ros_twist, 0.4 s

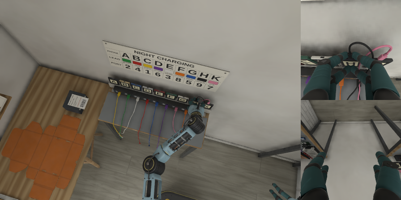R 389 -350 1056, 57 0 -82, 0 100 0, 112, tips 19 -66 131, 19 66 131, -19 66 131, -19 -66 131. L 744 162 989, 78 6 -63, 4 -100 -4, 5, tips 19 9 129, 19 -13 131, -19 -5 130, -19 5 130. Base. Camera 267 294 2227, 32 10 -94, 28 -96 0

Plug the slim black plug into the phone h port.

right_twist: {linear: {x: 0.001, y: 0.000, z: -0.001}, angular: {x: 0.00, y: 0.00, z: 0.00}}
right_gripper: {position: 0.112}
right_thumb: {thumb_x: 0.000, thumb_y: 0.000, thumb_z: 0.000}
right_index: {index_x: 0.000, index_y: 0.000, index_z: 0.000}
right_middle: {middle_x: 0.000, middle_y: 0.000, middle_z: 0.000}
right_ring: {ring_x: 0.000, ring_y: 0.000, ring_z: 0.000}
left_twist: {linear: {x: -0.005, y: -0.001, z: 0.012}, angular: {x: 0.00, y: 0.00, z: 0.00}}
left_gripper: {position: 0.000}
left_thumb: {thumb_x: 0.000, thumb_y: 0.000, thumb_z: 0.000}
left_index: {index_x: 0.000, index_y: 0.000, index_z: 0.000}
left_middle: {middle_x: 0.000, middle_y: 0.000, middle_z: 0.000}
left_ring: {ring_x: 0.000, ring_y: 0.000, ring_z: 0.000}
cmd_vel: {linear: {x: 0.000, y: 0.000}, angular: {z: 0.000}}
